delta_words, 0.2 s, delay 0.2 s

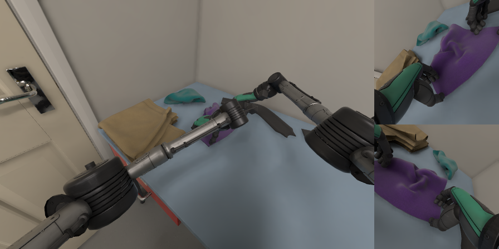R 242 409 553, -9 99 -6, -76 -3 65, 40, tips 14 19 124, 21 75 125, 4 75 125, -13 75 122, -28 77 109. L 89 409 405, -1 100 2, 46 2 -89, 40, tips 15 -20 124, 21 -75 125, 4 -74 125, -12 -74 121, -28 -76 109. Base. Head -5 28. Camera 1226, 1 65 76, 100 -2 0

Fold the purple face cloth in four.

R right 1 down 4 tipaway 0 close 10t501505500i500495500m500495501r500495500l500495500 L down 4 away 1 tipaway 0 close 10t501495500i500504500m500505500r500504500l500505500 B500500500 E501500
